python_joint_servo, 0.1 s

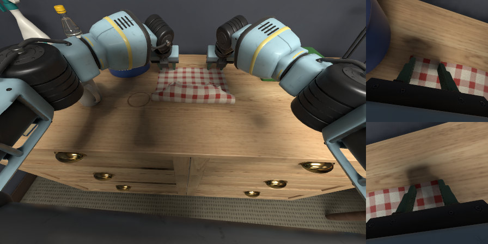R joints 122 6 -84 40 67 -64 35, 799 -101 877, 55 4 -84, 5 -100 -1, 50. L joints 126 10 -96 49 -109 64 -131, 784 120 877, 55 3 -84, 7 -100 0, 50. Torso joints 310. Base. Head 4 53. Camera 218 5 1203, 61 5 -79, 7 -100 0
right.servo_j([2.130, 0.100, -1.470, 0.696, 1.168, -1.121, 0.610])
right.gripper.move(0.050)
left.servo_j([2.204, 0.177, -1.670, 0.855, -1.895, 1.121, -2.292])
left.gripper.move(0.050)
torso.move(0.310)
base.move(0.000, 0.000, 0.000)
head.move(0.074, 0.917)

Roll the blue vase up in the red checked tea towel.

right.servo_j([2.128, 0.095, -1.470, 0.687, 1.169, -1.119, 0.606])
left.servo_j([2.196, 0.173, -1.671, 0.844, -1.891, 1.117, -2.300])
head.move(0.074, 0.916)
